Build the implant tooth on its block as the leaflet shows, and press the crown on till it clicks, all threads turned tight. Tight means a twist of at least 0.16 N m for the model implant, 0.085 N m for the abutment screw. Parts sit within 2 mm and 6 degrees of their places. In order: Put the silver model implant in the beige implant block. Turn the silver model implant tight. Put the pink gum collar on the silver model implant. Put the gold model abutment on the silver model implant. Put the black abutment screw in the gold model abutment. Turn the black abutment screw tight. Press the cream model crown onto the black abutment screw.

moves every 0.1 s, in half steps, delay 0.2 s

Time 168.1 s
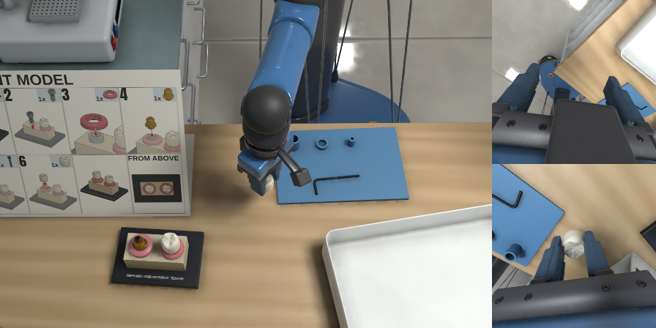C559 R504739375501600500437501422031e524696450 L653697388500600500417500444094e636662462

R412466435499490502500
R409468438499490502500
R405470442499490502500
R401478447498492499500
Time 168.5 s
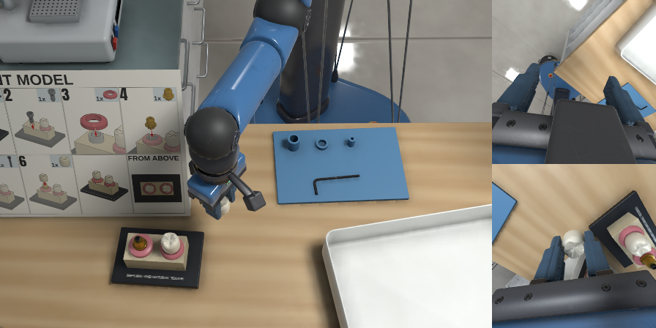C559 R487732362500600500443501418031e517690437 L653697387500600500417500444094e635662462

R401488456498492499500
R408498472499494502500
R422508484499496502500
R445512493
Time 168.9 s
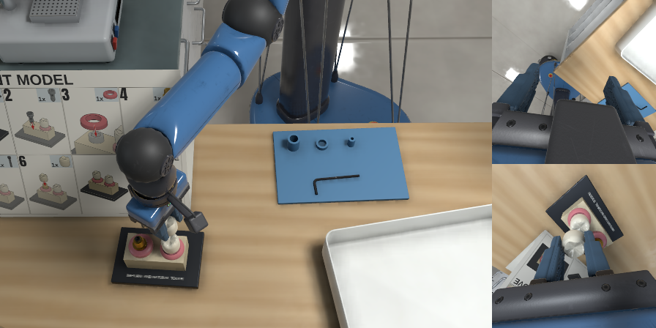C559 R462729350501600501449501414031e501676420 L653697387500600500417500444094e636662462

R466512499
R482508501
R493504501
hold
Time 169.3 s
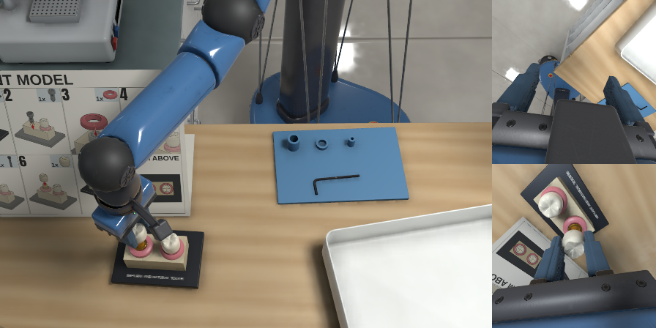C559 R453732350500600500449500414031e495671417 L653697388500600500417500444094e635662462

hold
R500500500500498500500
R500502500
R502504501
R502506501
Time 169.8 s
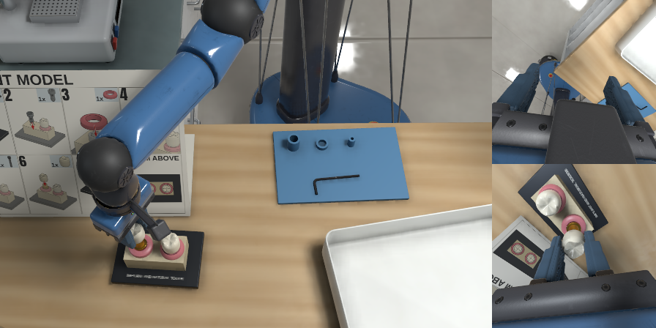C559 R453732349500600500450500413031e495671417 L653697387500600500417500444094e635662462

R501506503
R499508502
R500510500
R500508500
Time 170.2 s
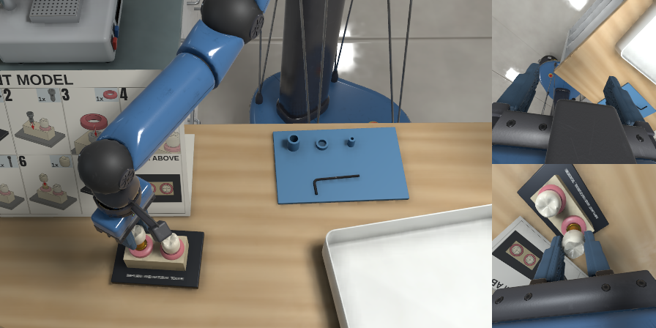C559 R453733350500600500450500413031e495672417 L653697387500600500417500444094e635662462

R500508500
R500510500
R500510500
R500508500
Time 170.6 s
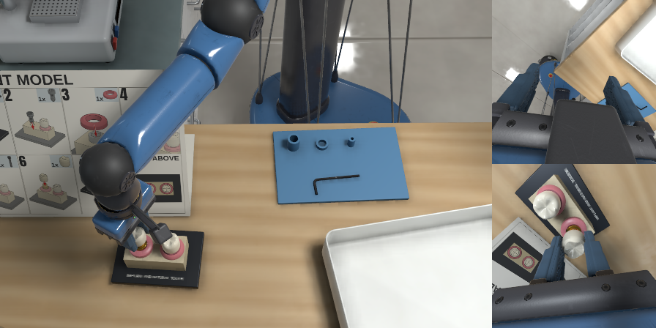C559 R453736350500600500450500413031e495671417 L653697387500600500417500444094e635662462

R500508500
R500508500
R500510500
R500510500
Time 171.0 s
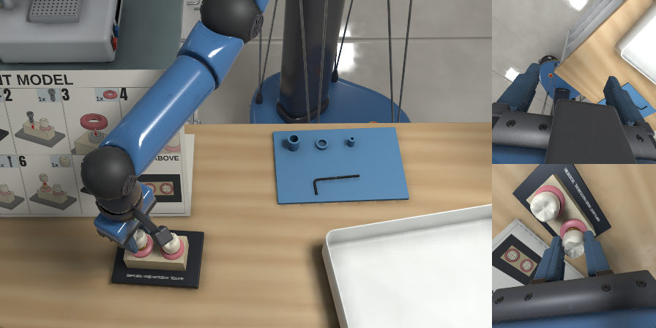C559 R453738350500600500450500413031e495671417 L653697388500600500417500444094e635662462

R500508500
R500508500
R500512500
R500518500
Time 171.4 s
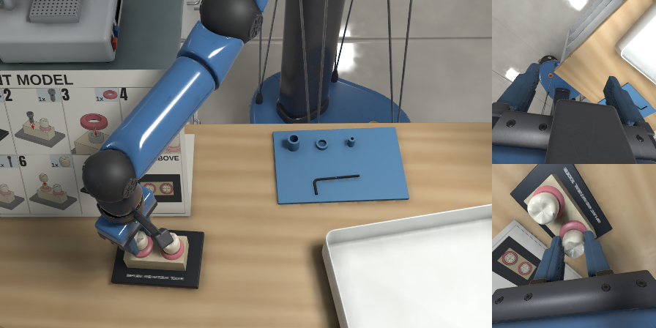C559 R453740350500600500450500413031e495671417 L653697388500600500417500444094e635662462

R499502497
hold
R501502498
hold
